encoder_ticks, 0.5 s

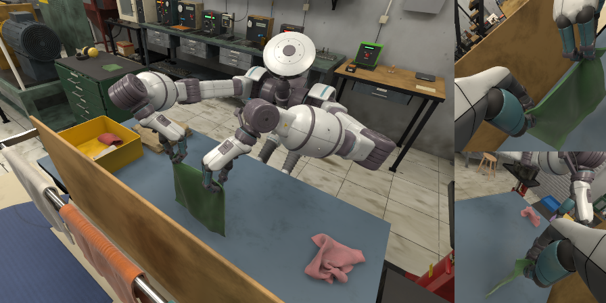R joints 135 14 -67 41 114 -103 -70, 895 -49 303, 0 1 -100, -30 95 1, 0, tips 23 52 152, 30 70 155, 6 68 153. L joints 139 39 -79 83 81 -76 26, 897 147 297, 0 0 -100, -94 34 0, 0, tips 21 -50 152, 30 -69 154, 7 -67 153. Torso joints 268. Base. Camera 1312 462 825, -65 -45 -61, -60 80 5
3589,2212,1288,2513,3349,872,1253,0,23,52,152,30,70,155,6,68,153,3627,2490,1155,2997,2973,1179,2345,0,21,-50,152,30,-69,154,7,-67,153,268,0,0,2048

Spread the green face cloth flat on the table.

3589,2212,1287,2513,3347,873,1254,0,25,74,142,29,50,147,6,61,150,3626,2492,1155,2997,2974,1178,2341,0,25,-74,142,29,-51,147,6,-62,150,268,0,0,2048
